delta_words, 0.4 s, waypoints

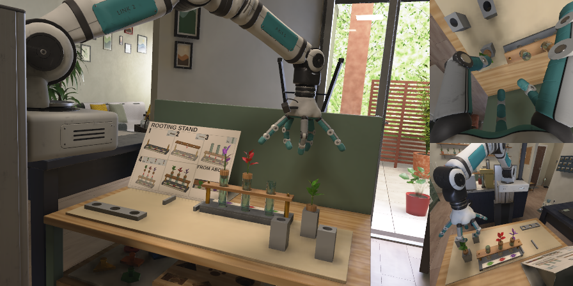R 259 156 1054, -1 100 1, 12 0 99, 69, tips 0 -42 147, 113 -37 129, 25 34 147, -25 34 146, -113 -37 129. Base. Camera 1282, 1 15 99, 100 -6 0

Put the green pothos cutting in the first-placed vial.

R right 46 down 44 near 30 tipaway 0t500500500i499500500m500500500r500501500l500500500 B500500500
